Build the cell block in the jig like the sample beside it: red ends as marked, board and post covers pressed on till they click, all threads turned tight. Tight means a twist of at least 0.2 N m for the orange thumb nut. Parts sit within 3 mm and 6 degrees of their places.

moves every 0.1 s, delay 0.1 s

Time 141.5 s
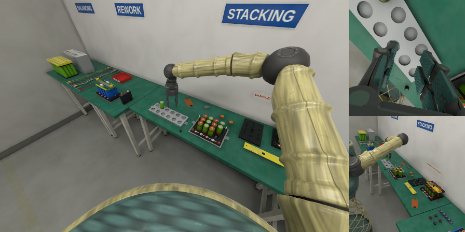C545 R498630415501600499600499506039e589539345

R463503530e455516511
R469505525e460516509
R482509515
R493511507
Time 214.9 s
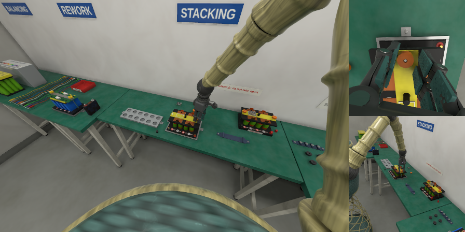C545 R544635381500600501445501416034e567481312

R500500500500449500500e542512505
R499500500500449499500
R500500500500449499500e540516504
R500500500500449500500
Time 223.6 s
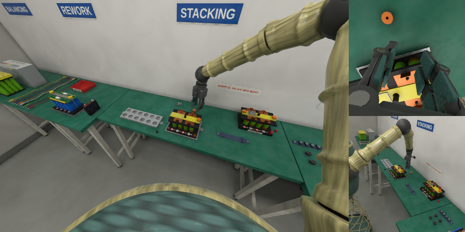C545 R545631408500600500563500423040e595503325

R500507520501467500500e512526512
R500506520500467500500e510526512
R500507520500467500500e508526512
R499510520500467500500e506527512
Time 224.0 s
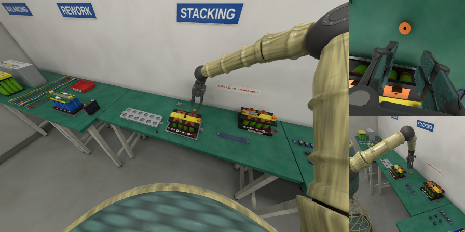C545 R545634416500600500590500457040e600514330

R499514519501469500500e504528513
R500523516501475500500e502528513
R500528511501482500500e499525512
R499524505500490500500e498517508
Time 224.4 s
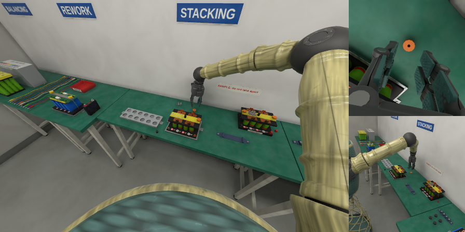C545 R545641425500600500600500508040e602527336

R500515501e499509504
R500506500
R500502499501500500500
hold
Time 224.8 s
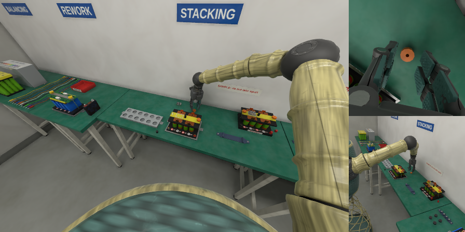C545 R545649427500600499599500517040e601532339

hold
R500507500
R500514500
R500516500
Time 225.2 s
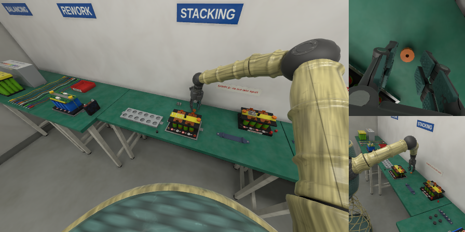C545 R545650427500600500599500517040e601533339

R500513500
R500507499
hold
hold
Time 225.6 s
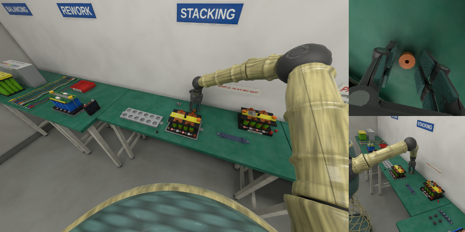C545 R545656426500600500599500517040e601535340

R500500499500500500477
hold
R499500500
hold
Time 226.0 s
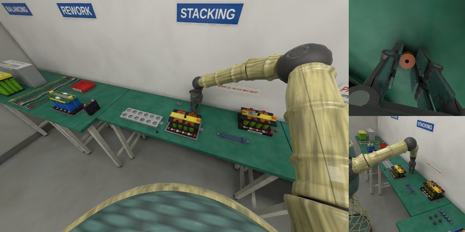C545 R545656426500600500599500517024e601535340

hold
R500500500
R500500500500500500504
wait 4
R500492500
R499482499500499500500e503492496
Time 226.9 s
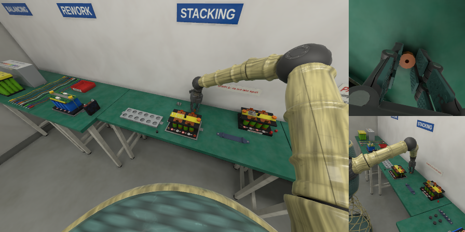C545 R545656426500600500599500517024e600535340

R495469496500492500500e506487493
R490462492500482500500e506483491
R485467489500474500500e505486493
R481479486499468499500e504494496
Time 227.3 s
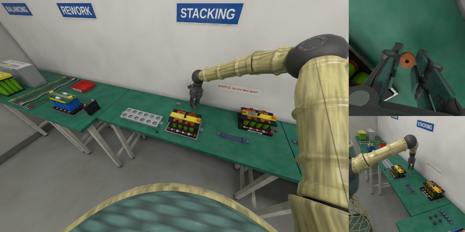C545 R543644425500600501595500530024e602529337

R480486486499466499500e503498498
R479489485500466500500e503499498
R479488485500466501500e503499498
R479489484499465500500e502501499
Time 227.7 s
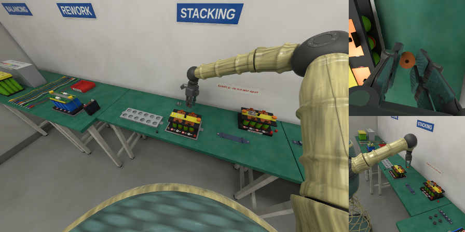C545 R533636418500600500564500577024e604527335

R480489485499465500500e502501500
R480490486500466500500e501501500
R480489485500466500500e501501500
R479489484500466500500e500502501
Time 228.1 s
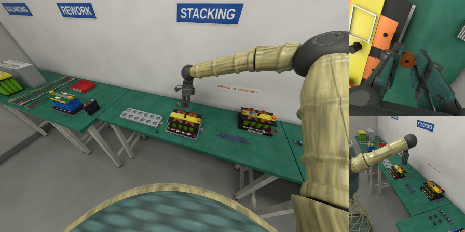C545 R525631412500600500522500597024e605527335

R479488486500466500500e499501501
R479489485499465500500e499502501
R480489485499465500500e499502501
R480489485500465500500e498501501
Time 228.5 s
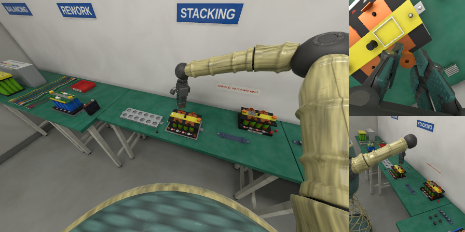C545 R515626405500600500463500593024e604528335

R480488485500466500500e497502502
R479489485500466500500e496503503
R479492485499466500500e495504504
R480498486499467500500e495507505
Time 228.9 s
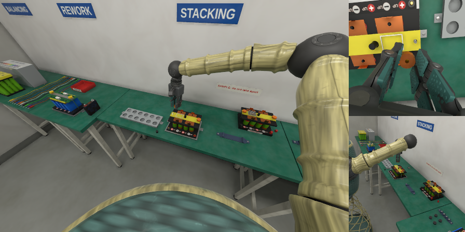C545 R506621398500600500421500562024e603528336

R484511489500473500500
R489522492500481500500
R494522496500490500500
R498516499
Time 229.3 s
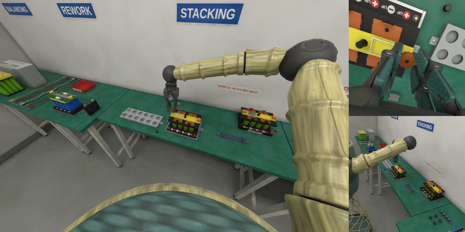C545 R500627394500600500405500530024e600532339

R500507500
hold
hold
R500500500
R501501502
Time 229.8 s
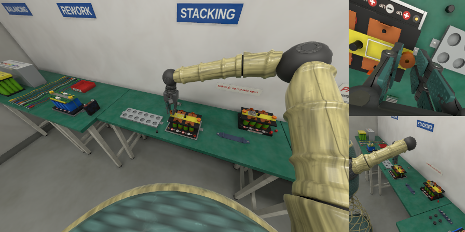C545 R499630394500600500404500529024e600534340

R502501503
R502501504e503506501
R502501505e503506501
R502501505e501504501
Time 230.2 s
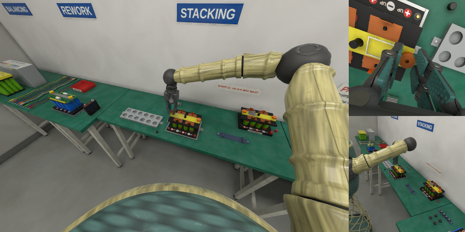C545 R500630395500600500404500529024e600535340

R501502504499500501500e501501500
R501503503e500502501
R501503503500500500500e500503501
R501504501
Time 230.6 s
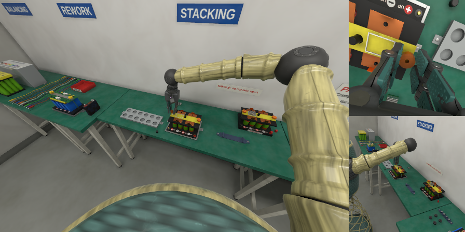C545 R501631397499600499404500529024e600537341

R500505500
R500505500
R500505500
R500505500
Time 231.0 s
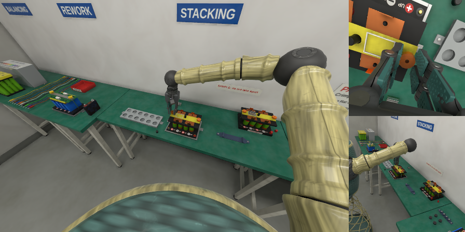C545 R501633397500600499404500529024e600538341

R499505500
R500504500
R500500500
hold
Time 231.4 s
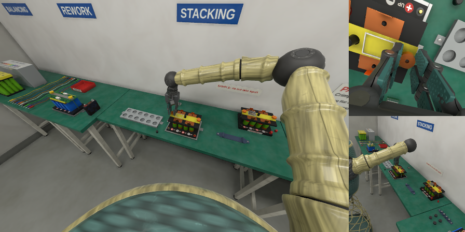C545 R501635398499600500404500529024e600538341

hold
hold
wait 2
R500500500500522500500
R500500500500544500500e493487498
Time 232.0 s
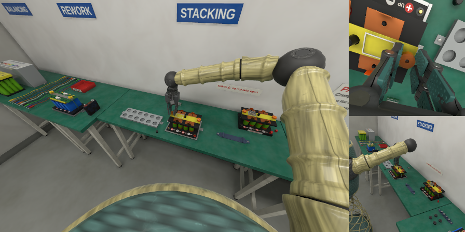C545 R501634397499600499406500533024e600538341

R499500500500551499500
R499500500500551499500e491484497
R499500500500551500500
R499500500500552500500e490483496
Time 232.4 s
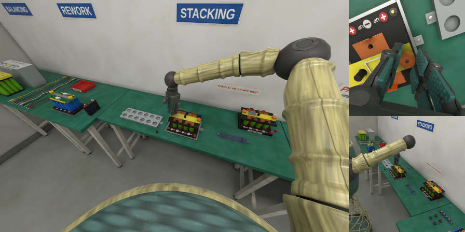C545 R501634397499600500456500590024e596532340

R499500500500552499500
R499500500500551499500e486482496
R499500501500551500500
R499500501500551500500e485481495
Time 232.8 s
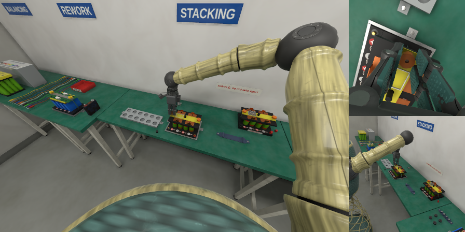C545 R501634397500600500523500597024e591524338

R499500501500552500500
R499500501500552500500e481480494
R499500501500551500500
R499500501500551500500e478480493
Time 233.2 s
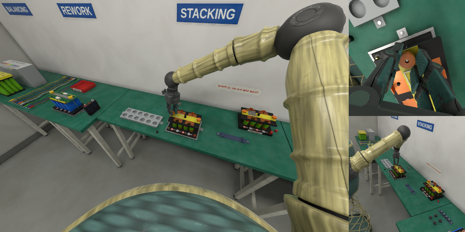C545 R501634397499600500590501544024e584515336

R499500501500552499500
R499500501500552499500e474480492
R499500501500551499500
R500500501500551500500
